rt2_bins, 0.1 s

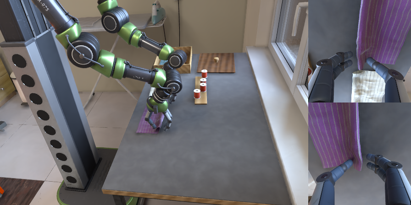R 430 -96 31, 0 0 -100, 100 2 0, 32, tips 0 -25 146, 12 24 147, -12 24 147. L 425 115 32, 0 0 -100, -100 -2 0, 32, tips 0 25 145, 12 -24 146, -12 -24 146. Base. Camera 650 -930 729, -22 80 -55, 97 20 -11

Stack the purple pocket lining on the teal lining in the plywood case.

0 128 128 127 128 128 128 202 128 133 128 128 124 128 128 124 128 128 128 128 128 128 128 199 128 124 128 128 131 128 128 131 128 128 128 128
